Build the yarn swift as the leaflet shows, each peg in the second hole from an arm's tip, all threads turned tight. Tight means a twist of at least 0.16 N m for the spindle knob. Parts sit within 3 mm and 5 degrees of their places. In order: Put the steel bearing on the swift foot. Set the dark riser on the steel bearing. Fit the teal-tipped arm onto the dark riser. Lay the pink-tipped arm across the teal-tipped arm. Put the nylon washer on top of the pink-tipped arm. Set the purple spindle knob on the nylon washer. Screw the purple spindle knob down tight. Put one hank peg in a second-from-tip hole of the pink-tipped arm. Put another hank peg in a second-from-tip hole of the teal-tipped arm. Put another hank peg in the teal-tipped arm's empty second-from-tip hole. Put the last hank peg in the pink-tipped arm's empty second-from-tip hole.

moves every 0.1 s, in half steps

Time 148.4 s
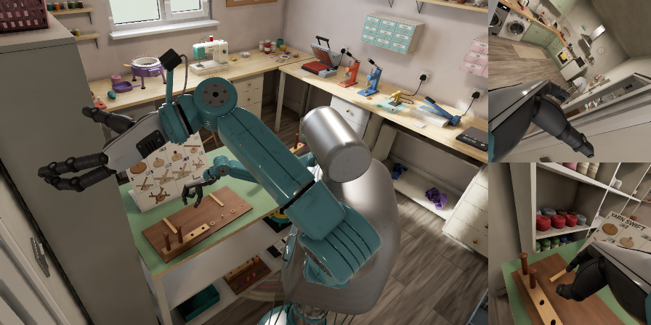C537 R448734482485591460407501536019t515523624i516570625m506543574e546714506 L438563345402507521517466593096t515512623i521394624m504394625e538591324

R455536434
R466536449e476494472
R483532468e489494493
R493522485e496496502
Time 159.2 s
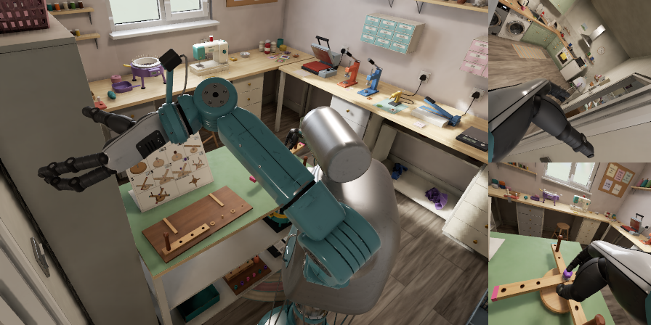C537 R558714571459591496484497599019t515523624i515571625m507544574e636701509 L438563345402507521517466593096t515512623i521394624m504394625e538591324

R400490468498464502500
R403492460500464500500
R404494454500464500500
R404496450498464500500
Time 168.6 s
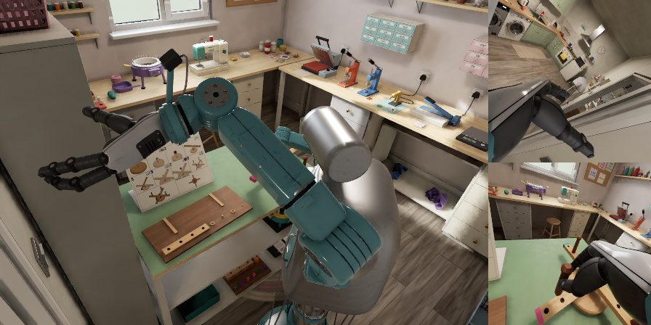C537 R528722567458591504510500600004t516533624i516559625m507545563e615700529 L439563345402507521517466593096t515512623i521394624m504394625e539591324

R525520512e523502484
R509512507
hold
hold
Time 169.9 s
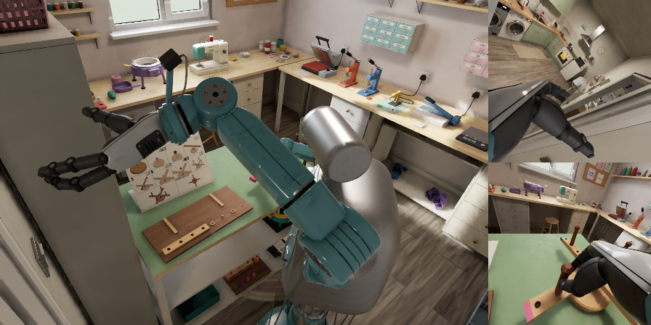C537 R532735568457590507510498599004t516533624i516559625m507545563e621704522 L438563345402507521517466593096t515512623i521394624m504394625e538591324

R500518500
R500510500
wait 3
Rt500507498i501493498
Rt500501500i500499500
Rt500499500i500501500
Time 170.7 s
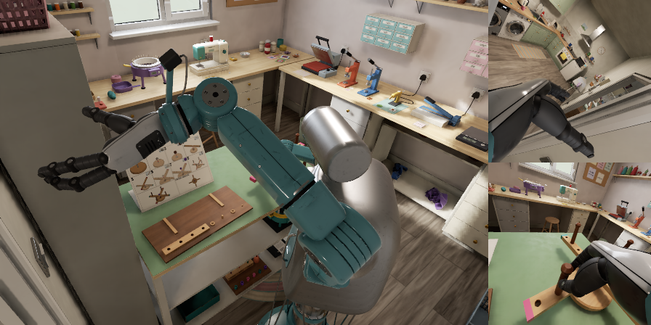C537 R532738568457590507510498599006t515532624i516561625m507545563e621704522 L438563345402507521517466593096t515512623i521394624m504394625e539591324

Rt500498500i500501500
Rt500498500i500502500
Rt500498500i500502500
hold
Ri499502500m500499504
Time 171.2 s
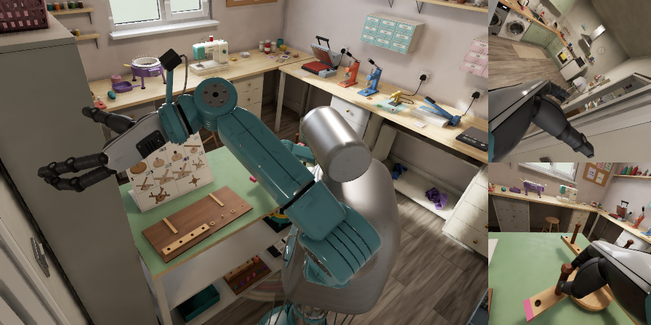C537 R532738568457590507510498599009t515530624i516563625m507545563e621704522 L438563345402507521517466593096t515512623i521394624m504394625e539591324

Rt500499500i499502500
Rt500499500i500502500m499499508
R504498500t500495500i500505500m499500505
R510492499t500494500i500506500m500501504
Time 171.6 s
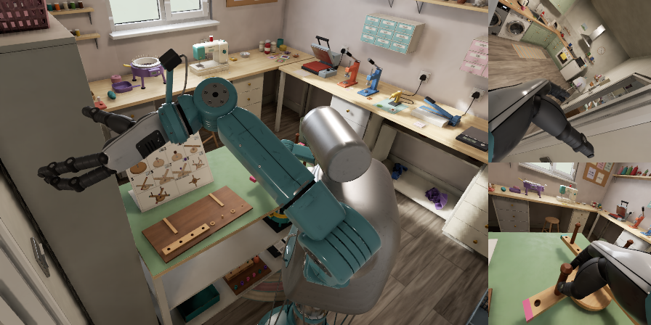C537 R532737568457590506510498599014t515527624i515567625m506544570e621704522 L438563345402507521517466593096t515512623i521394624m504394625e539591324

R520482498i500504500m500500502
R532470497m500500502
R530462499t500496500i500504500m500500502
R518458500t500491500i500509500m500500502
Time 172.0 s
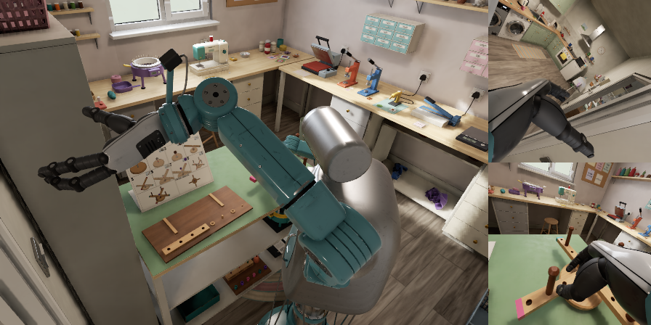C537 R538730568457590507510498599021t515522624i515572626m506544573e626702520 L439563345402507521517466593096t515512623i521394624m504394625e539591324

R496458498t500488500i500512500e494484522
R468458493
R443464485i500504500
R424474472m500500501
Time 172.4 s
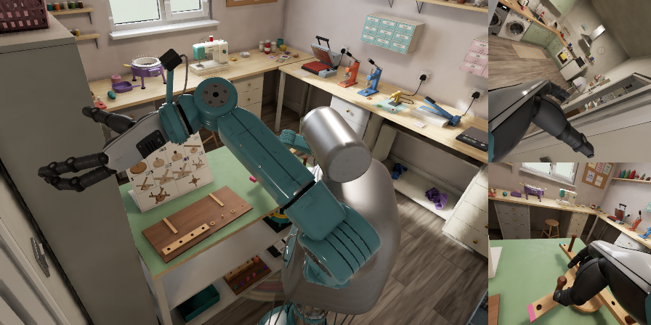C537 R530722565457590507510498599037t515512624i515582626m506544574e620700527 L439563345402507521517466593096t515512623i521394624m504394625e538591324

R415486461
R413496457
R413504457
R415508457
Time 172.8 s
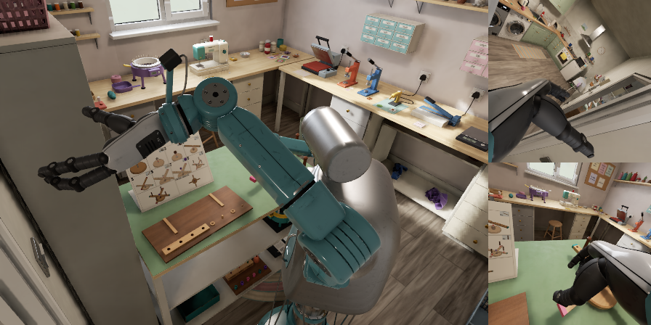C537 R511722556458590507511497599037t515511624i515582626m506544575e601698536 L438563345402507520517466593096t515512623i521394624m504394625e538591324

R423508459
R433506466
R450504476e443514491
R467500483
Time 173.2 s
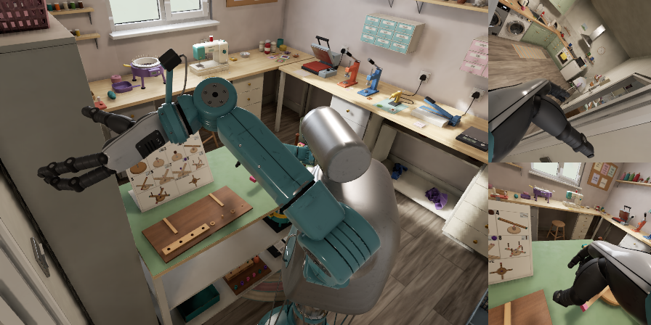C537 R498723550458590507511497599037t515511624i515582626m506544575e585703536 L438563345402507521517466593096t515512623i521394624m504394625e538591324

R483498493
R494498498
hold
hold
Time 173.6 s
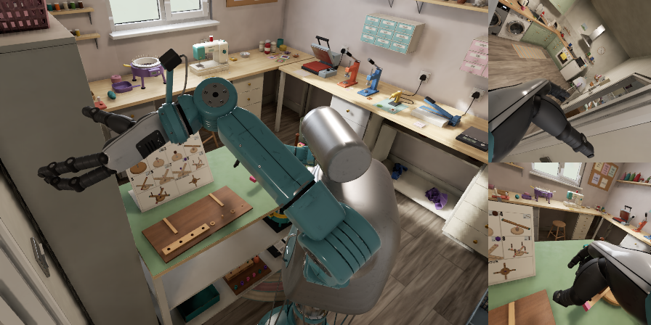C537 R497722549457590507510498599037t515511624i515582626m506544575e583703535 L438563345402507521517466593096t515512623i521394624m504394625e538591324

hold
hold
hold
hold
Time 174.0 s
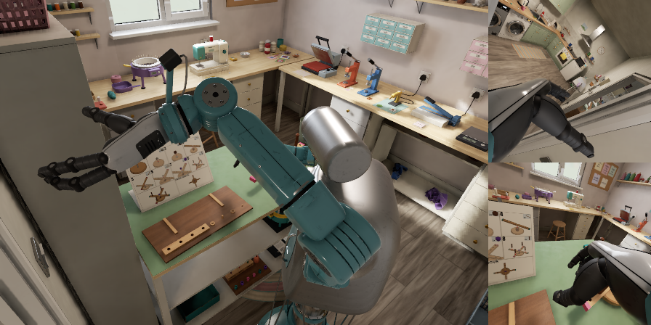C537 R497722549457590507510498599037t515511624i515582626m506544575e583703535 L438563345402507521517466593096t515512623i521394624m504394625e538591324

hold
hold
hold
hold
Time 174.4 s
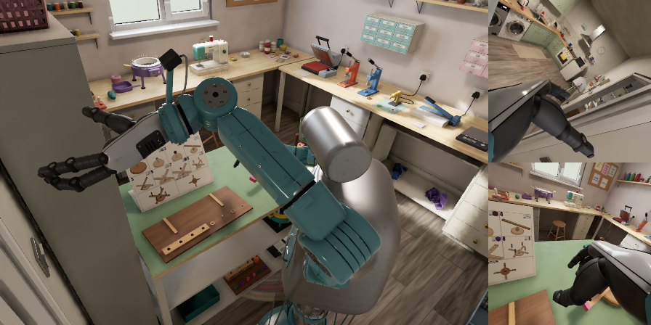C537 R497722549457590507510498599037t515511624i515582626m506544575e583703535 L438563345402507521517466593096t515512623i521394624m504394625e538591324

done
